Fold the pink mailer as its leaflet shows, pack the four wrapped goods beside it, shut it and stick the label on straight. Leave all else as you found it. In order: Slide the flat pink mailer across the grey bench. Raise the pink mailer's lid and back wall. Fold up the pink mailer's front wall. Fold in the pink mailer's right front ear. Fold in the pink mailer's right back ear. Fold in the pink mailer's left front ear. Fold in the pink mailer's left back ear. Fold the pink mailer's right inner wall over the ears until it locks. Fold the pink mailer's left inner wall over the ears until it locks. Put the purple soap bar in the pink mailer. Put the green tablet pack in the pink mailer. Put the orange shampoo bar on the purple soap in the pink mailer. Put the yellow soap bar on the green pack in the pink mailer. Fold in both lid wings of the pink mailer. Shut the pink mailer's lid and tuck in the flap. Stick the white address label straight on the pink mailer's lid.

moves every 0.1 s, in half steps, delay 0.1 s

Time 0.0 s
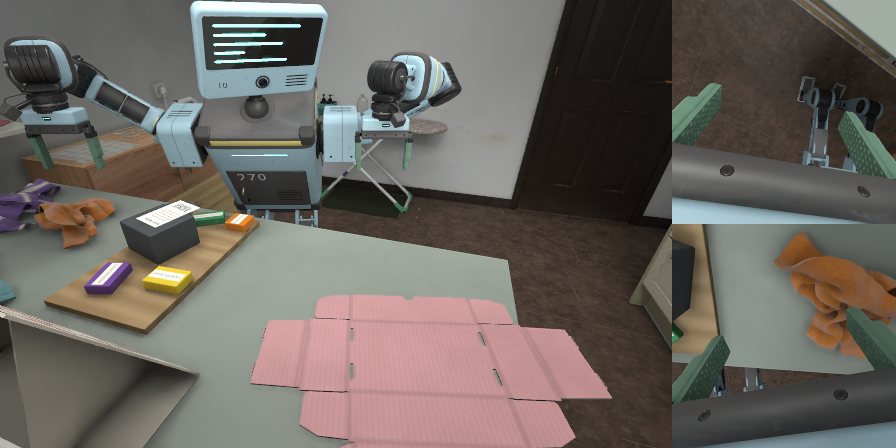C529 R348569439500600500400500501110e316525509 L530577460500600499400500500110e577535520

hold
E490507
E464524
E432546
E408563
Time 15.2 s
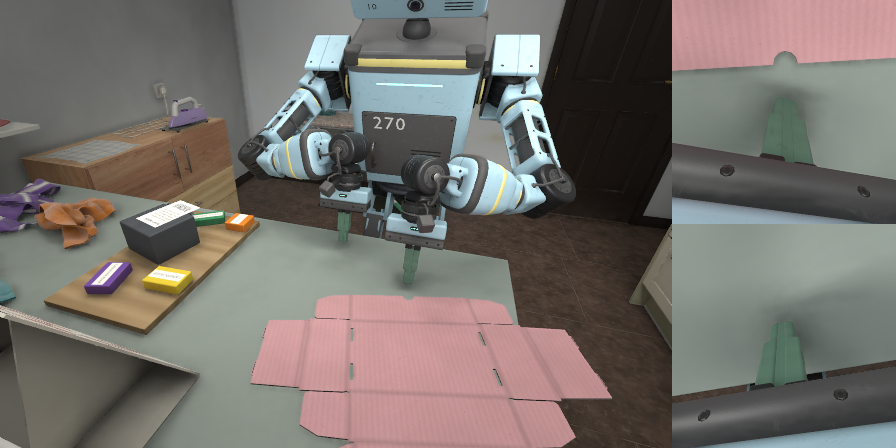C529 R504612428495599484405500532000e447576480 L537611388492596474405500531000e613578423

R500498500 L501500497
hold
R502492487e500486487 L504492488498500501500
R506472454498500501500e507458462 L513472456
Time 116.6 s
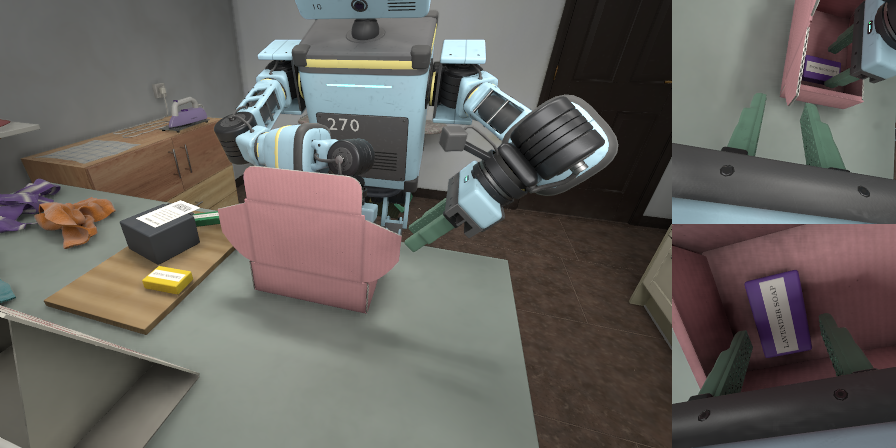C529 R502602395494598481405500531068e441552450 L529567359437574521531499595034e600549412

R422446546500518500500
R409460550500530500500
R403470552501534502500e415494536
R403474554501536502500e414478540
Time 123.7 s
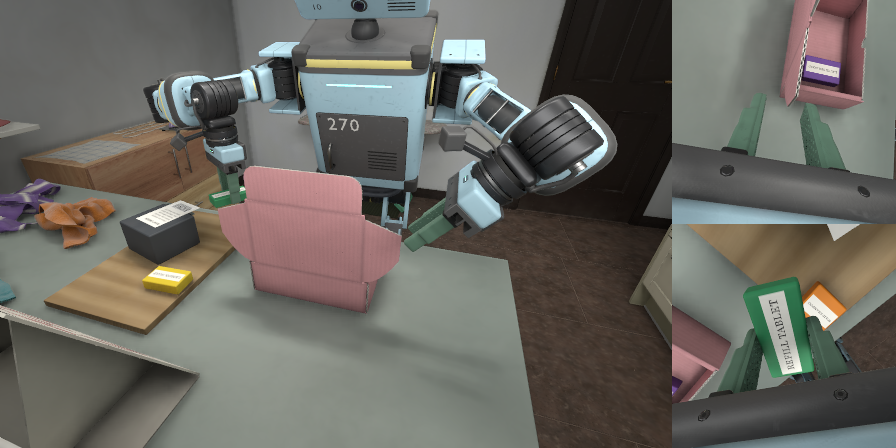C529 R443585427500600501435499576041e392540482 L529568359437575521531499595034e599549412

R582502438500464500500
R580504439498464499500
R580508439498464499500
R580516439500464500500e573498437
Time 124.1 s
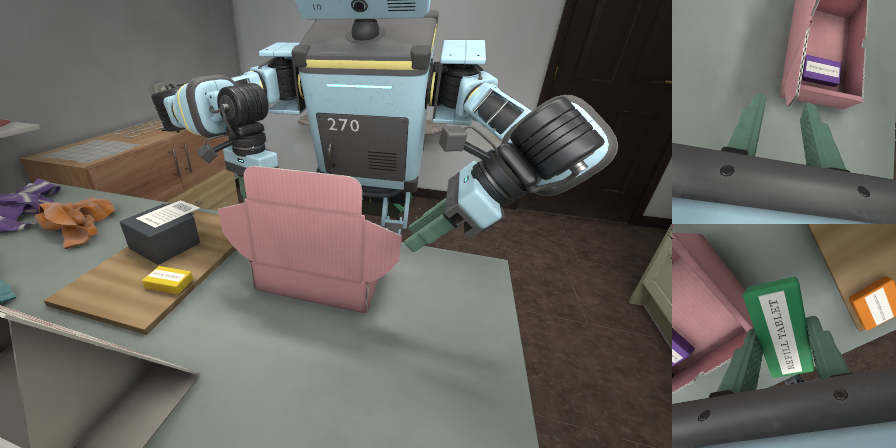C529 R459585415500600501419500558041e402541470 L529567359437575521531499595034e600549412

R578526441500466500500e575500442
R575534442498466499500
R561550453498472499500
R549564462500480500500
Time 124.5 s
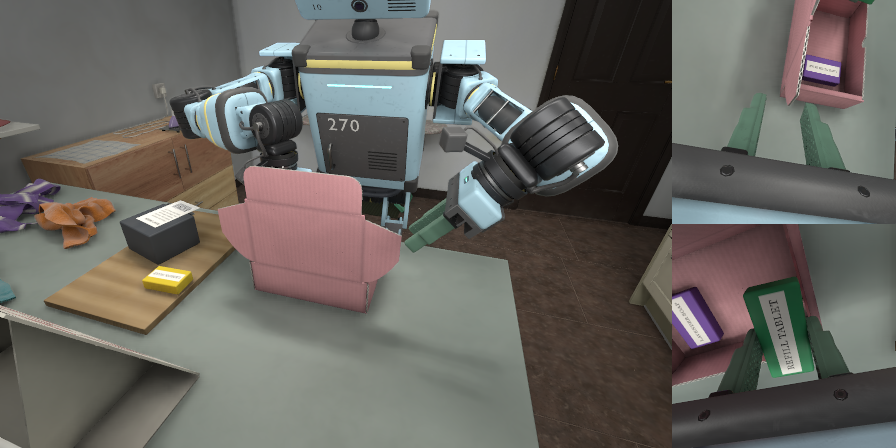C529 R475592403500600501407500536041e418542457 L529568359437575521531499595034e600549412

R531580476500490500500
R514588485
R505574494
R501548498
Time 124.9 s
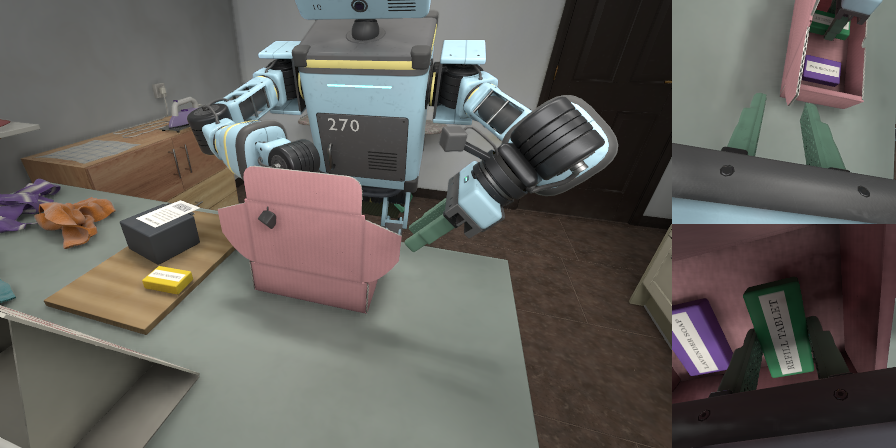C529 R481609398500600501404499529041e428550454 L529568359437575521531499595034e600549412

R500522500e501504502
R501508502500500500513
hold
hold
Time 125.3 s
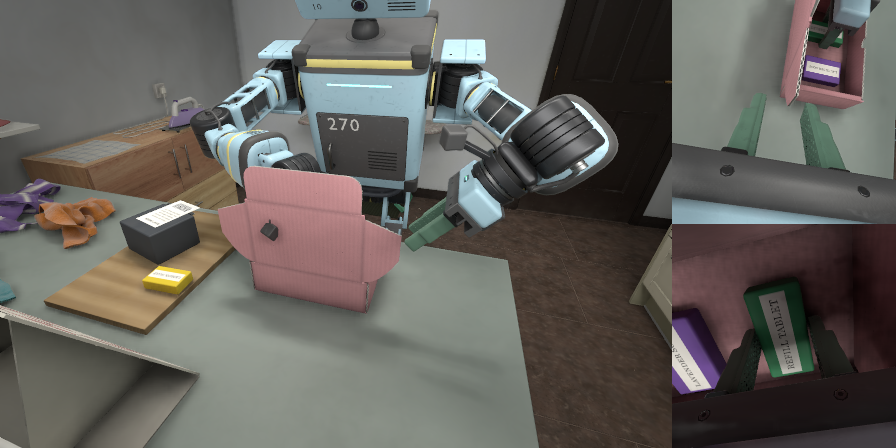C529 R481613398500600501404499529054e429552454 L529567359437575521531499595034e600549412

hold
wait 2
R500472500
R499442502
R501418510
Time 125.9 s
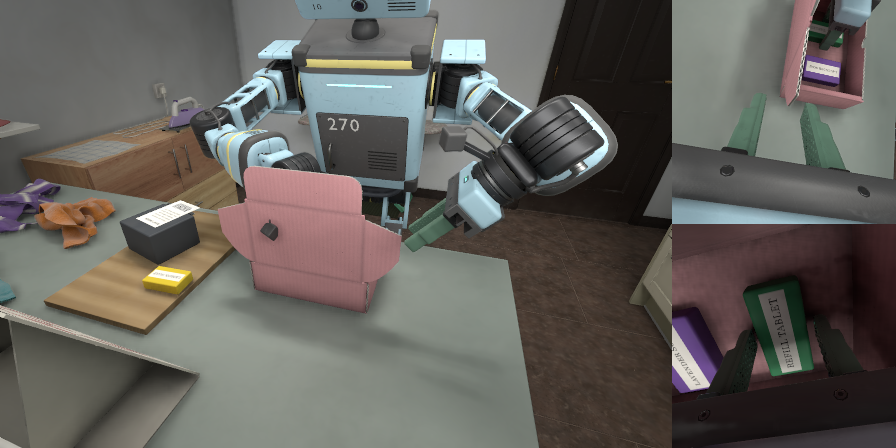C529 R481609398500600501404500530054e428549454 L529568359437575521531499595034e599549412

R501414525500500500522
R489426539
R471446550e450472521
R451470560
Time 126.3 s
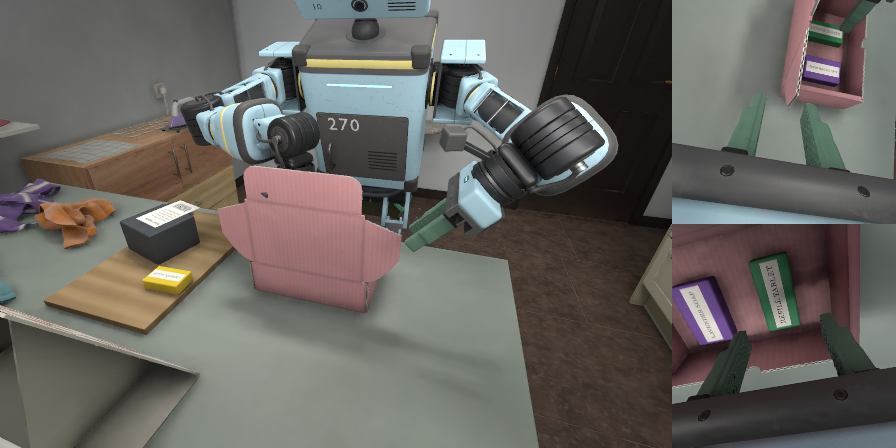C529 R480593404500600500404500530076e421543456 L529568359437574521531499595034e600549412

R435488567500498500500
R427500572
R425504570
R424510568502498499500
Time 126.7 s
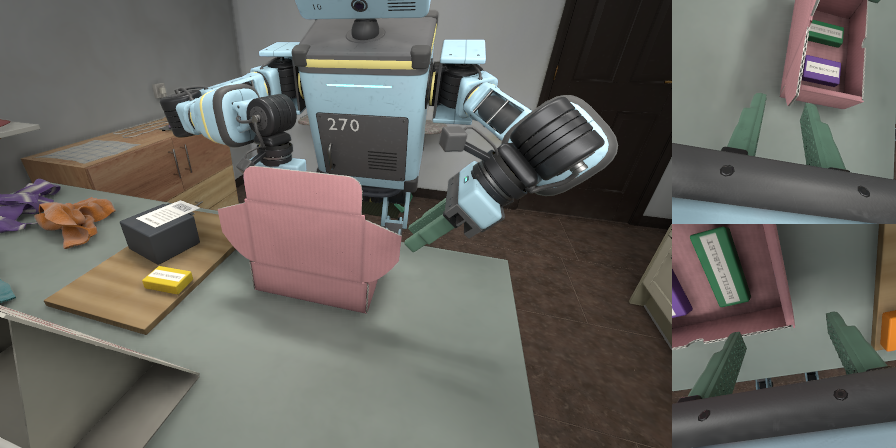C529 R466590419500600499404500529076e404543469 L529568359437574521531499595034e599549412

R423516565
R424518567e439498581
R424518568e442494586
R426518568
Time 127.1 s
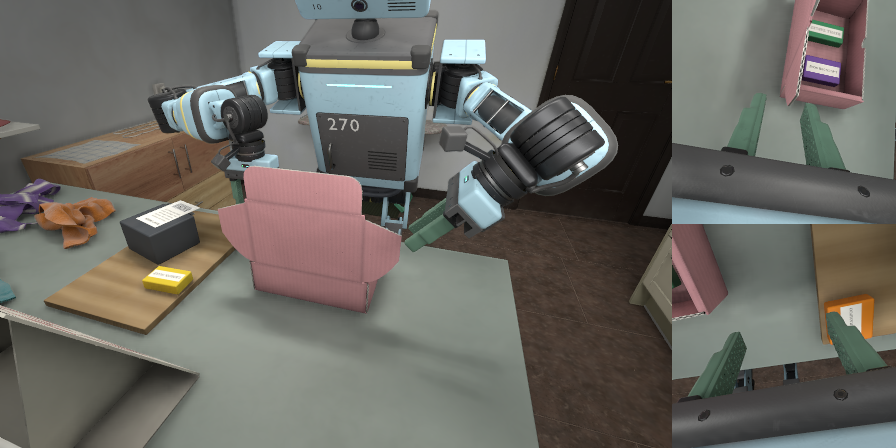C529 R449593433500600500404500528076e390543486 L529567359437574521531499595034e599549412

R431520564
R458512540
hold
hold
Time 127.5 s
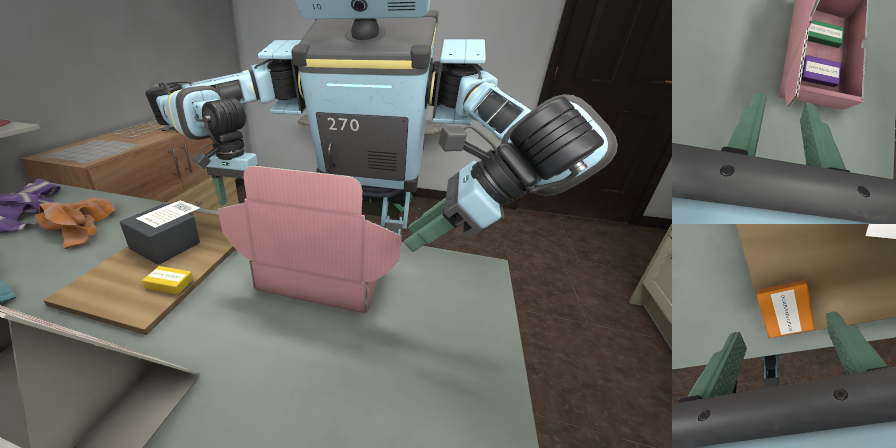C529 R438596444500600500404500528076e384543499 L529567360437575521531499595034e600549412

hold
hold
hold
R499532498500500500504
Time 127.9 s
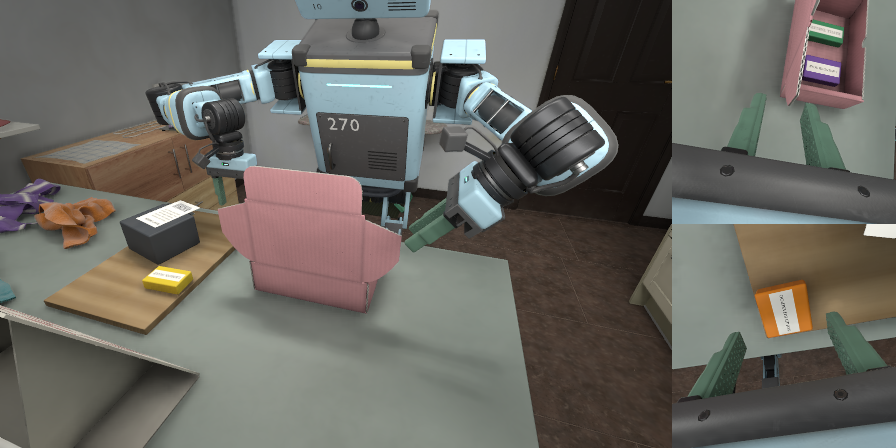C529 R438596444500600500404500528076e384543499 L529567359437575521531499595034e600549412

R499562498
R499568498
R499550498
R500530500
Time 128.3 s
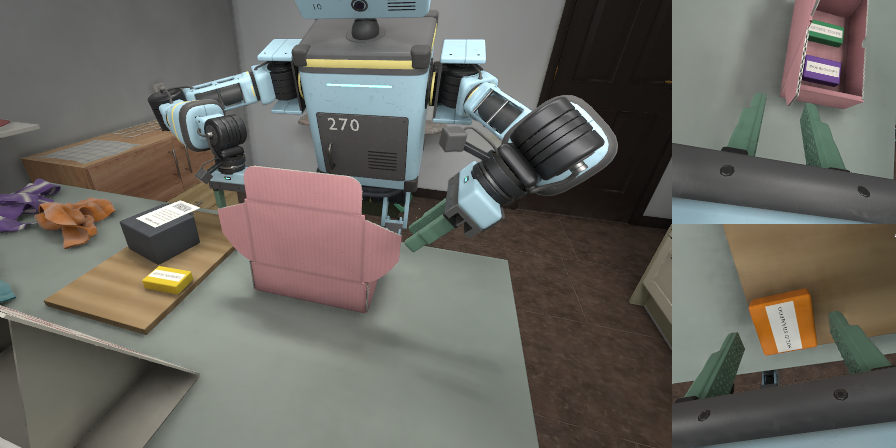C529 R438607443500600500404500528080e385549499 L529568359437575521531499595034e599549412

hold
hold
R500498500500502500497
R500498500500502500496
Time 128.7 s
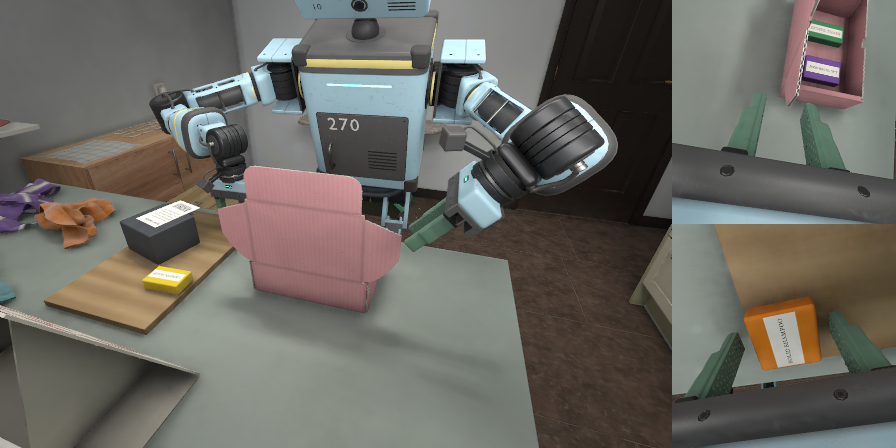C529 R438610443500600500404500528080e385549499 L529567359437575521531499595034e600549412

R500500500500500500500
R500500500500500500497
hold
R500500500500500500497
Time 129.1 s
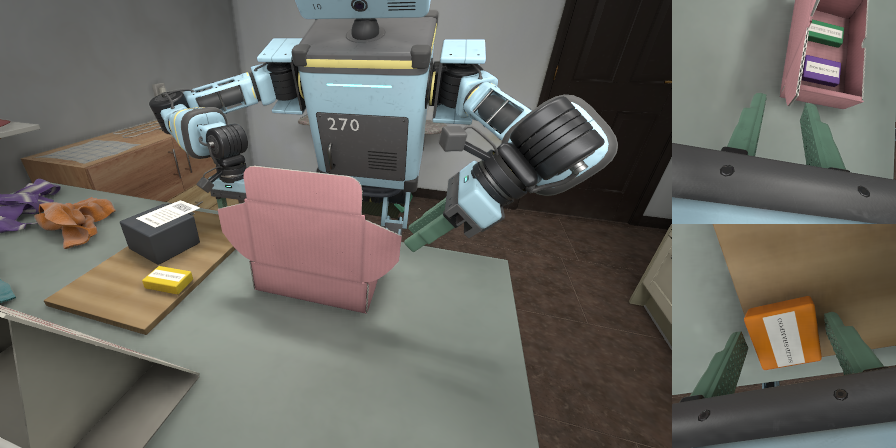C529 R438610443500600500404500528073e385549499 L529567359437575521531499595034e599549412

hold
R500500500500500500497
hold
R500500500500500500497
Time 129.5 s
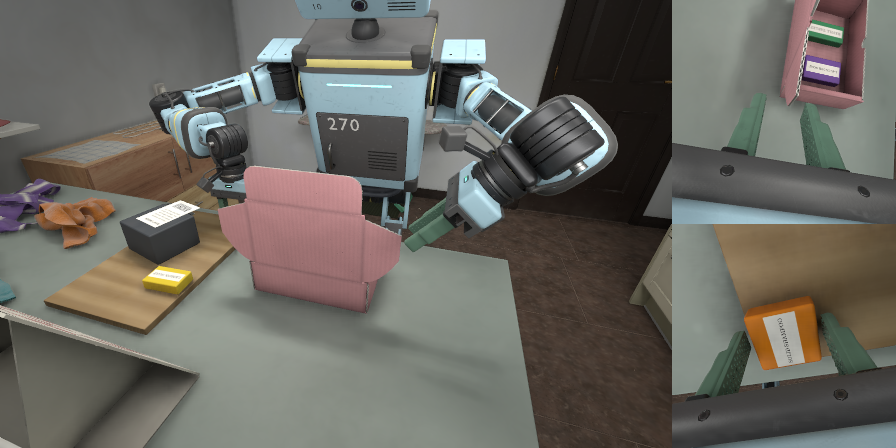C529 R438610443500600500404500528067e385549499 L529568359437575521531499595034e599549412

hold
R500500500500500500497
hold
R500500500500500500497
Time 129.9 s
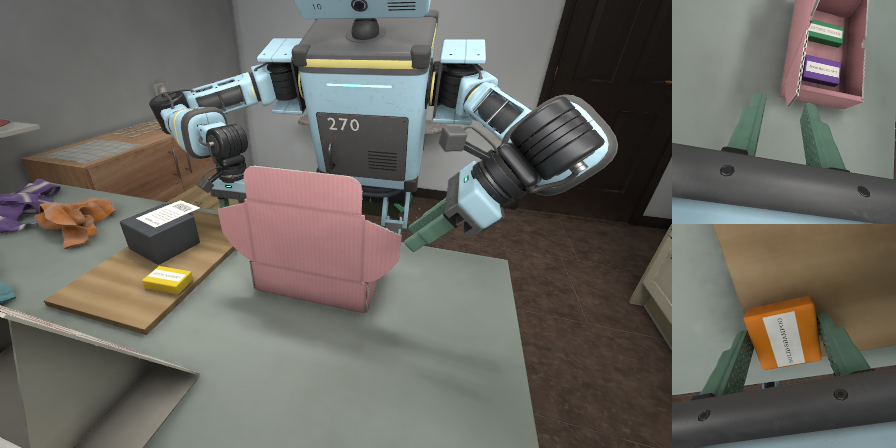C529 R438610443500600500404500528061e385549499 L529568359437575521531499595034e599549412

hold
R500500500500500500497
hold
R500500500500500500497
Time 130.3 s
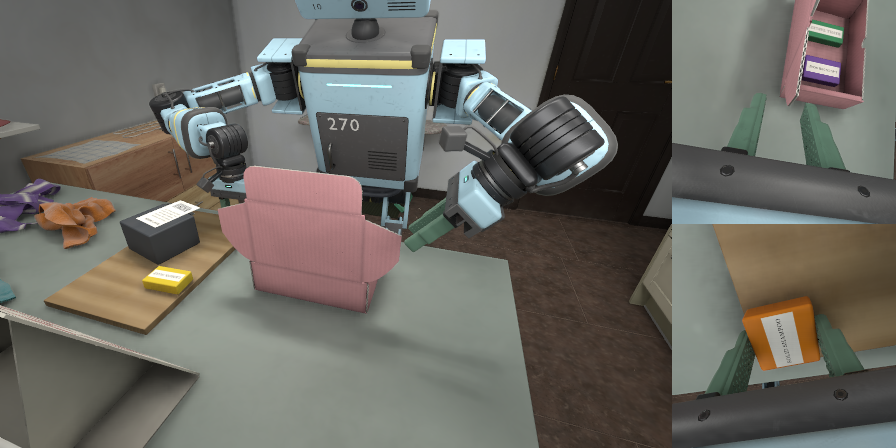C529 R438610443500600500404500528055e385549499 L529568359437575521531499595034e599549412

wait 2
R500498500500500500496
R500484500500500500509
R500466500
R500442500e496470495
